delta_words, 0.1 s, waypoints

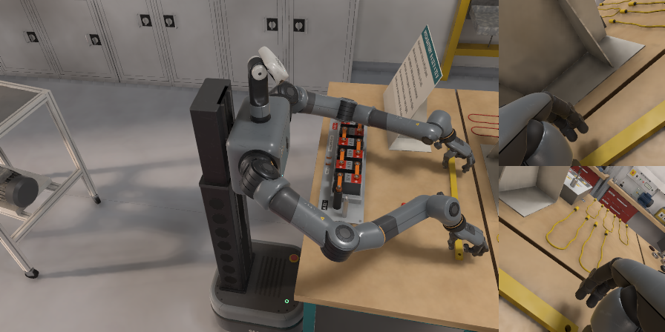R 618 1183 816, 0 100 0, 96 0 -27, 52, tips 17 12 124, 27 81 125, 6 81 124, -13 40 67. L 725 1184 1197, 0 100 0, -96 0 26, 52, tips 17 -13 124, 27 -81 125, 6 -81 124, -13 -40 67. Base. Camera 1229, -5 68 73, 100 7 0

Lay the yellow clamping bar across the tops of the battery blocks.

R left 1 up 1 away 1 ccw 1 close 1t500501500i500500500m500499500r500500500 L right 0 open 1t500500500i500499500m500500500r500500499 B500500500
